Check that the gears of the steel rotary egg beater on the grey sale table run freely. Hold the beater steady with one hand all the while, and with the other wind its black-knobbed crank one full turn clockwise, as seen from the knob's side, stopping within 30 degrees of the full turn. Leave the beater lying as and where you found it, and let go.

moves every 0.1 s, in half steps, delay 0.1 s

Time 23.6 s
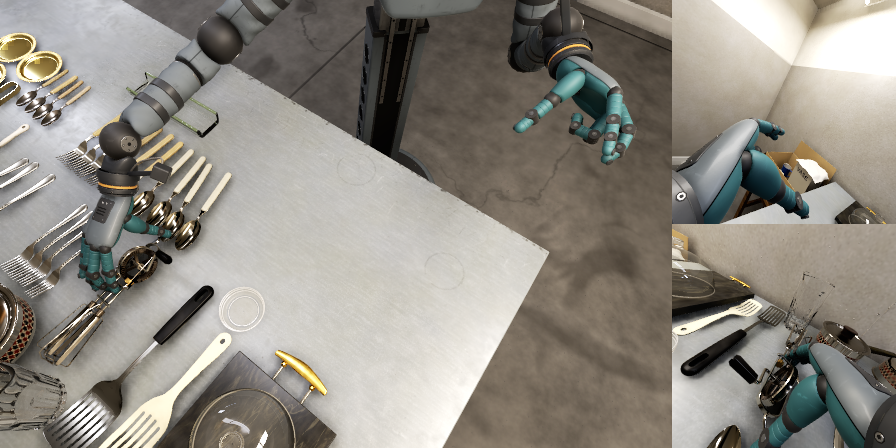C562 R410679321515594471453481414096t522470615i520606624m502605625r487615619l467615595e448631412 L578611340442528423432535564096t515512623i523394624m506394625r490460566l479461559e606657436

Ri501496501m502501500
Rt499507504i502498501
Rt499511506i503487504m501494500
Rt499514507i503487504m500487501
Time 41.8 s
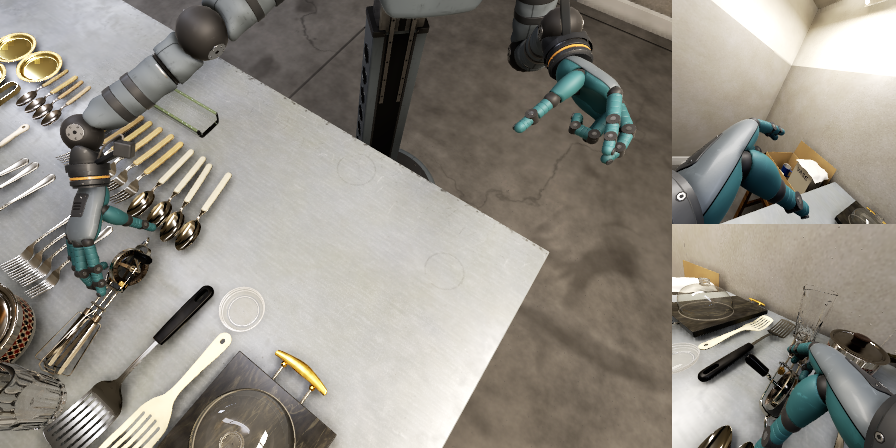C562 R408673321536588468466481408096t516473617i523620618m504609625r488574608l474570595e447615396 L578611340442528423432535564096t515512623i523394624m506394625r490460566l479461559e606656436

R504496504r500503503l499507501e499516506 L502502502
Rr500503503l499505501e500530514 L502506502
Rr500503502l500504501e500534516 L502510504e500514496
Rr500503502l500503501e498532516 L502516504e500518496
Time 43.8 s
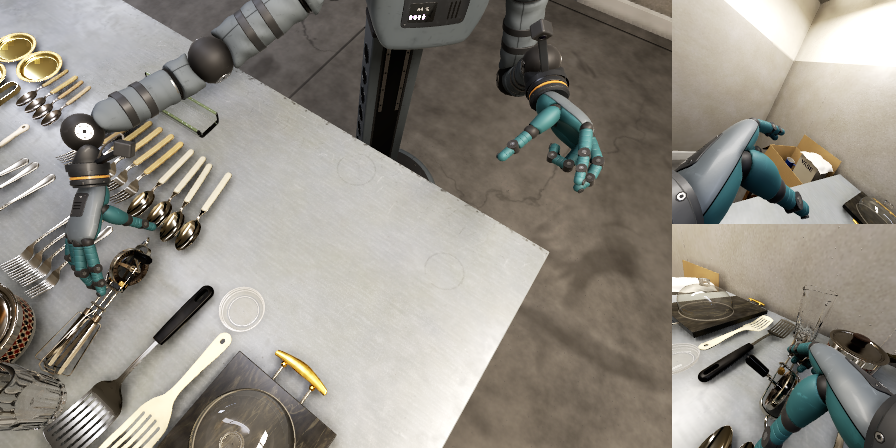C562 R408672321535588469465481408096t516473617i523620618m504609625r488597621l471595600e444637406 L578629340442528423432535564096t515512623i523394624m506394625r490460566l479461559e606674436

Rr500504500l500503500
Rr500505500l500503500
R500500504498498496500r500505500l500503500
R498500504495496491500l499503499
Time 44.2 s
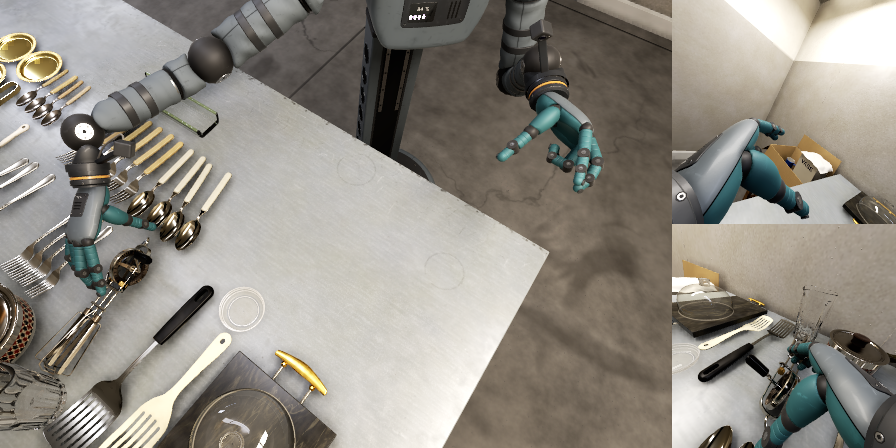C562 R408672321535588468465481408096t516473617i523620618m504609625r488602622l470600600e444637406 L578629340442528423432535564096t515512623i523394624m506394625r490460566l479461559e606674436

R494500503493494489500l499504499
R498502504493494489500
R506506503495496493500l499503499
R510512503l499503499
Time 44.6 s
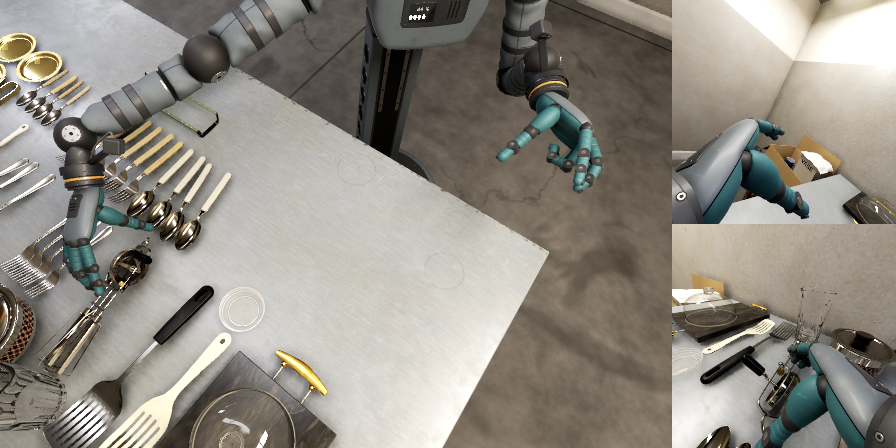C562 R408673321544583466467479408096t516473617i523620618m504609625r488606622l469604599e444630399 L578629340442528423432535564096t515512623i523394624m506394625r490460566l479461559e606674436

R510516503
R510518503l500503499
R510514501l500503499
R508510501
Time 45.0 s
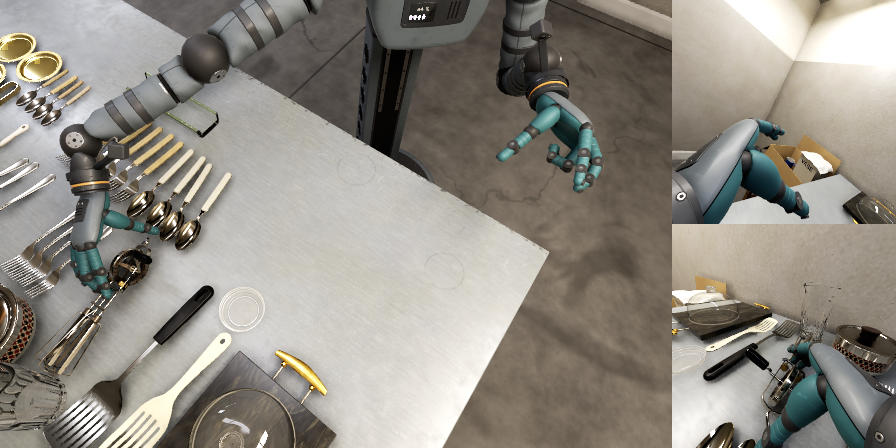C562 R409677321545583466468479408096t516473617i523620618m504609625r488606622l468608598e445629397 L578629340442528423432535564096t515512623i523394624m506394625r490460566l479461559e606674436

R509504507m501501500r499499500l499503499e502526514
R512502513m502501500r498499500l499503498
Rl499504498
R509500507m503498500r497496501l499504497
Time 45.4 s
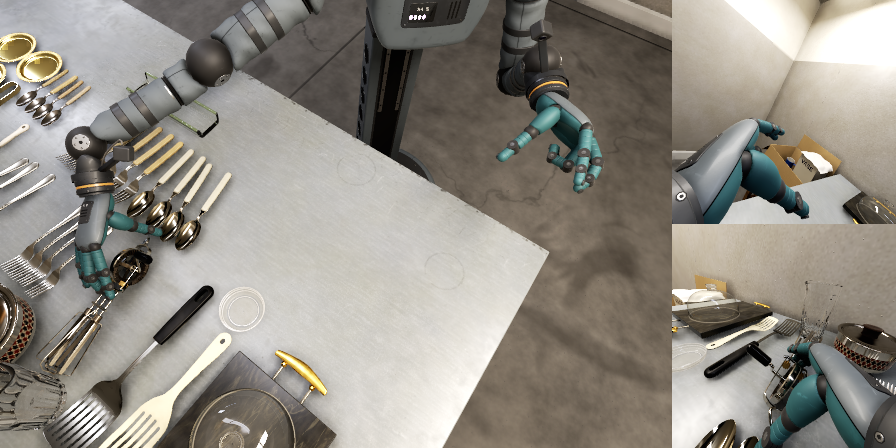C562 R410678321544583465468478408096t516473617i523620618m504611625r488607621l467612596e445635401 L578629340442528423432535564096t515512623i523394624m506394625r490460566l479461559e606674436

R507500505m503497500r496495501l499504497
Rm503496500r496494502
Rm503496500r496493502l499503497
Rm503497501r496494502
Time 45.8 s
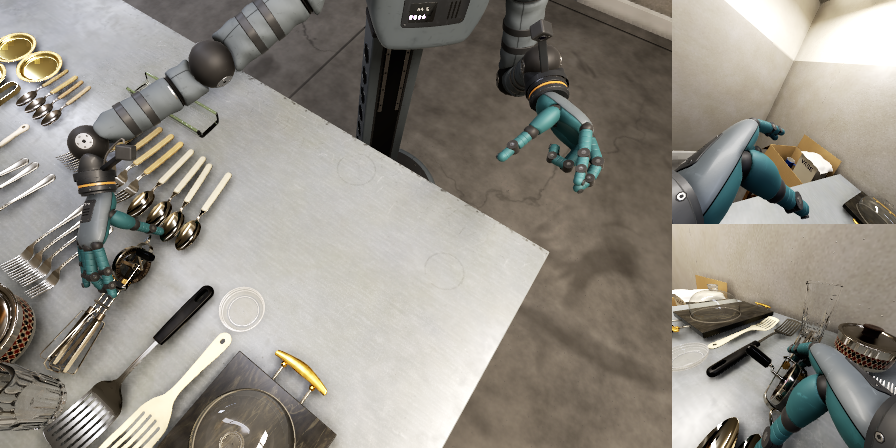C562 R410678321544582465468478408096t516473617i523620618m504609625r488605621l466616594e445635402 L578629340442528423432535564096t515512623i523394624m506394625r490460566l479461559e606674436

Rm503499501
Rt499503502m502499502r497497501
Rt499513506m501500501r499499500
Rt498518506r499500500
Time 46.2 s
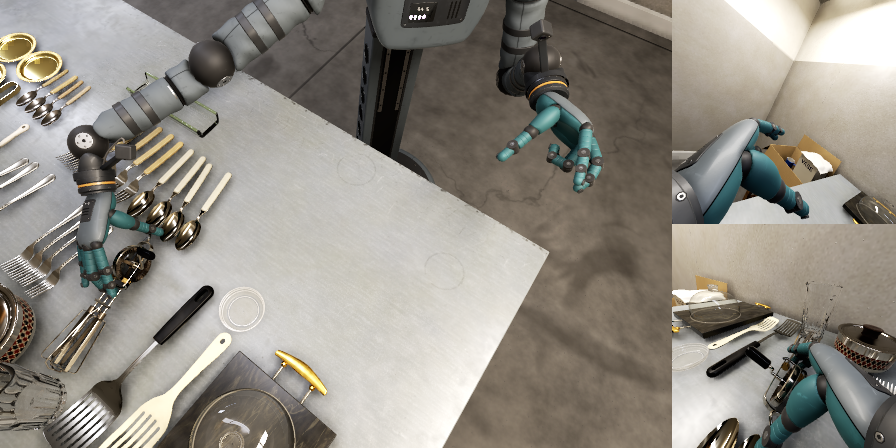C562 R410678321544582465468478408096t516477619i523620618m504608626r488604622l466616594e445635402 L578629340442528423432535564096t515512623i523394624m506394625r490460566l479461559e606674436

Rt496520505m500490501r499493501
Rt493521504m500486502r499489502
Rt491521503r499489502
Rt490515502m501489502
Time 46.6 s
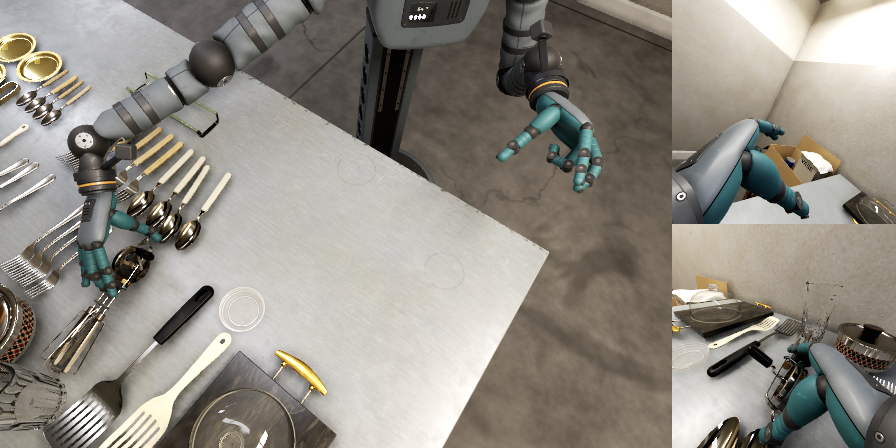C562 R411678322545582465468478408096t513487621i523620618m503607626r488604622l466616594e445635402 L578629340442528423432535564096t515512623i523394624m506394625r490460566l479461559e606674436

Rt491514502
Rt494514503
Rt498514503m501489501
hold
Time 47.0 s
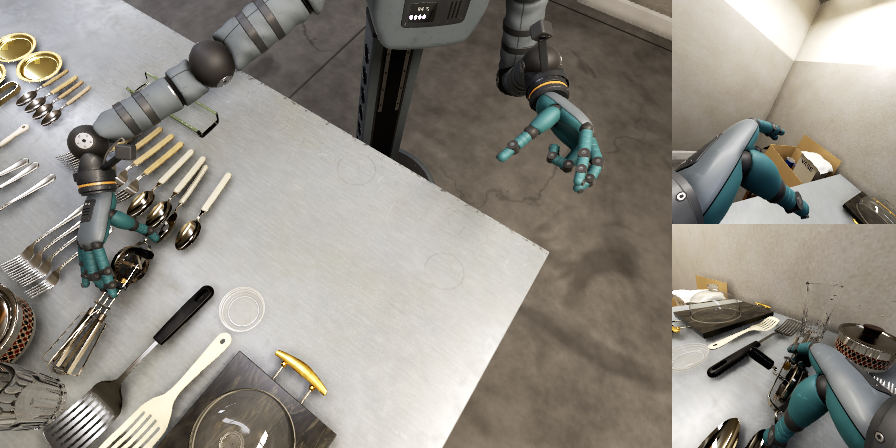C562 R411678321545582465468479408096t509486621i523620618m503607626r488604622l466616593e445635402 L578629340442528423432535564096t515512623i523394624m506394625r490460566l479461559e606674436

hold
R502498504
R503494506
R505486507
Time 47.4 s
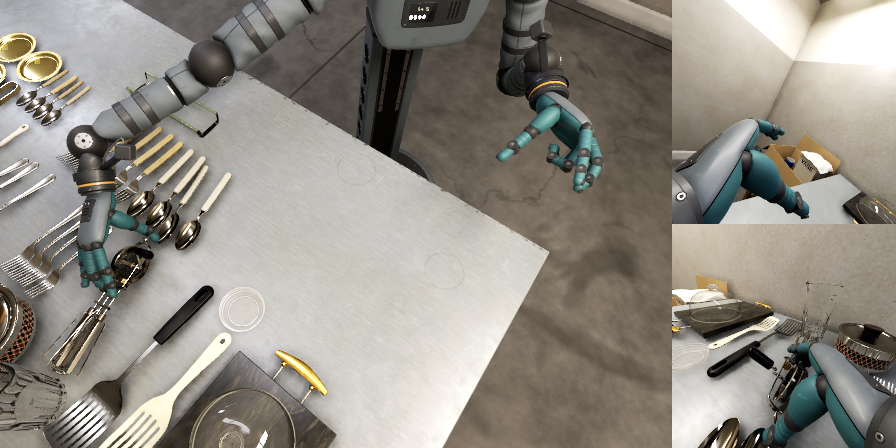C562 R411678322545583466468479408096t510487621i523620618m503607626r488604622l466616593e445635402 L578629340442528423432535564096t515512623i523394624m506394625r490460566l479461559e606674436

R507476511
R510470513
R510472513
R507482509
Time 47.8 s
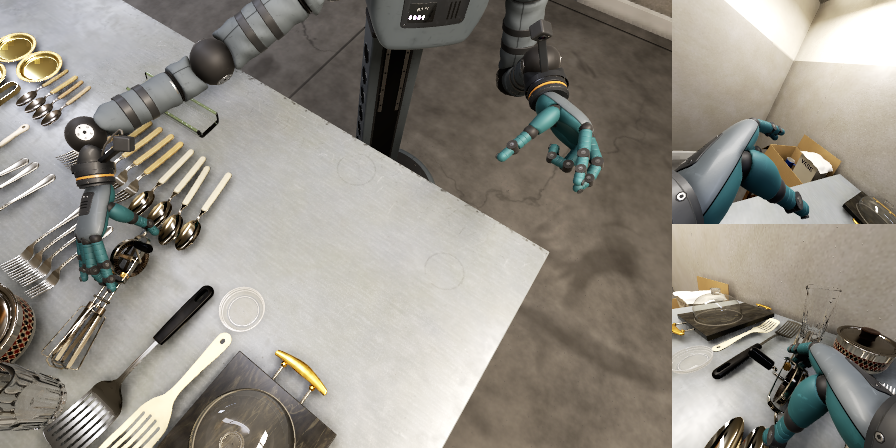C562 R412674323545583466468480408096t510486621i523620618m503606626r487604622l466617593e444638407 L578629340442528423432535564096t515512623i523394624m506394625r490460566l479461559e606674436

hold
hold
hold
R507482511500502498500 L500496500502502500500t500495501i500509501m500506500
R515464522502502496500 L500494498506504499500t500489501i500514501m500511500
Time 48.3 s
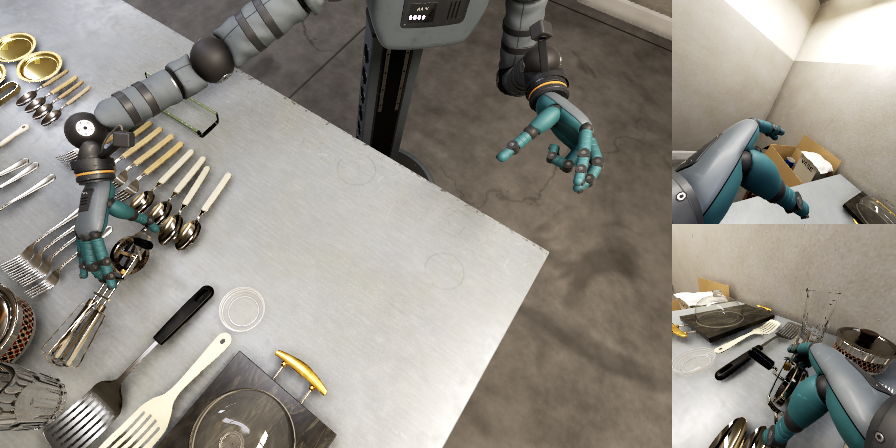C562 R412672324545582466467480408096t510486621i523620618m503606626r487604622l466617593e444639408 L578629340442528424432535565096t515512623i523395624m506394625r490460566l479461559e606674436

R522448532504504496500 L501492494510504501500t500489501i501514500m500512500
R528434537505506491500 L501486490512506501500t500488500i501511500m500512500
R538426534508510485500 L501484488514508500500t500488500i500512500m500512500
R545424523512512482500 L500484486516508500500t500487500i500513500m500512500
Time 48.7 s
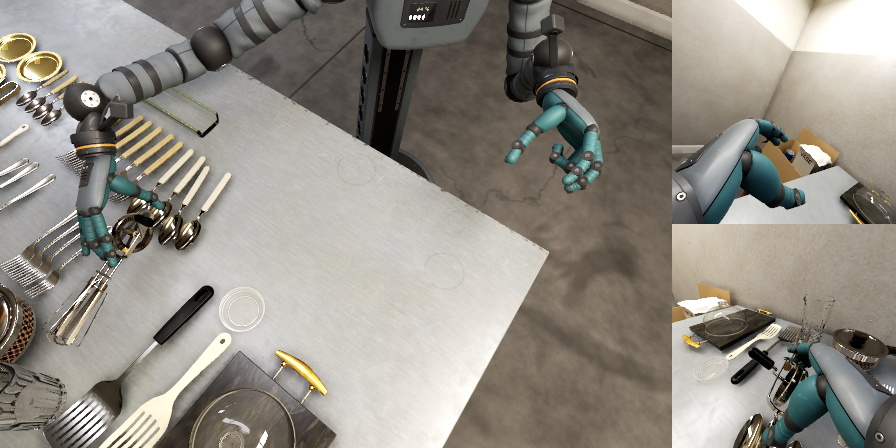C562 R417660331549581467462485409096t510486621i523620618m503606626r487604622l466617593e442641418 L577626338439534429435529570072t515498624i524412625m506409625r490460566l479461559e609672429

R547430505516514478500 L500482484516508500500t500487500i500512500m500512500
R549440488517516476500 L498482484516508498500t500489500i500505500m500512500
R550448480517516474500e484462488 L498484484518510498500t500490500i500505500m501507500
R550452476515516474500 L498482486518510500500t500498500i500504500m501505500
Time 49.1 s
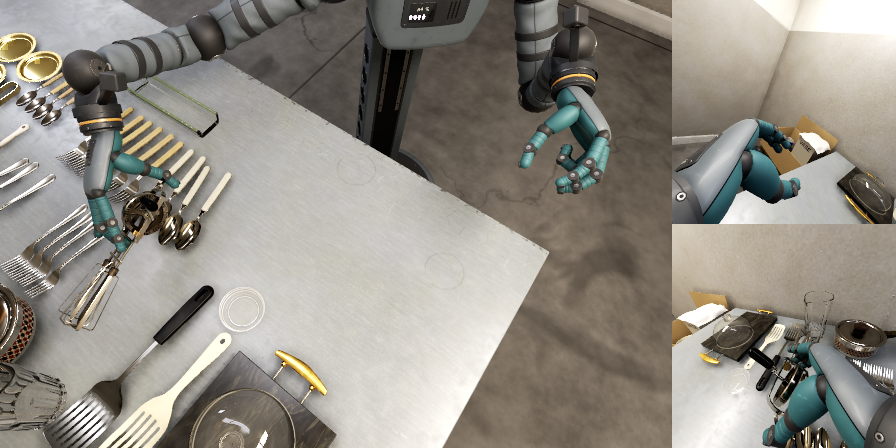C562 R428646330558576471451504413096t510486621i523620618m503606626r487604622l466617593e439637421 L576623334435543438440520577043t515483624i524425625m506424625r490460566l479461559e612666416

R553454474515518474500 L498480486516508500500t500497500m500503500
R555454473517518474500 L500482486516508500500i500501500
R558458475517516474500 L500482486516510500500t501488498i499505499m500506498r500499498l500500498
R560460475515516476500 L498482486516510500500t500499500i500501500m500501500r500499500l501500500
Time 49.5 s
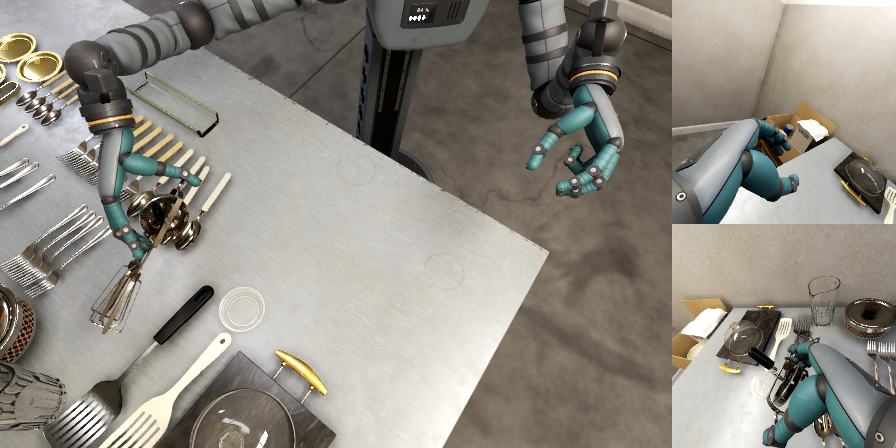C562 R440636324569567472443526422096t510486621i523620618m503606626r487604622l466617593e436627417 L576620331431551449446509583035t515479624i524429625m506428625r490460566l479461559e613658404

R554466480516516478500e496448482 L499484488514508500500t500501500i500499500l500500501
R547470487514516480500e505480473 L499488490512506501500r500500501
R549472486512514481500e515512458 L499488490512506499500
R560472481514514480500e526526443 L499486488514508498500
